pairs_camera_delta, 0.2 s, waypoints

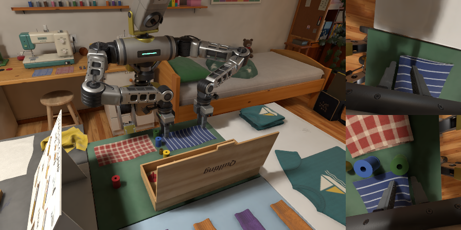R -38 84 1038, -2 85 53, -40 -49 77, 32. L 146 44 1107, -2 84 54, 40 50 -77, 32. Base. Camera 648, 3 -85 -53

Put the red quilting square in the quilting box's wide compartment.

R: position x=+1 y=-21 z=-13 rotation rx=+0.0 ry=-0.3 rz=+0.3 | L: position x=+1 y=-20 z=-13 rotation rx=-0.2 ry=+0.0 rz=+0.0 | base forward=+0 left=+0 turn_left=+0.0
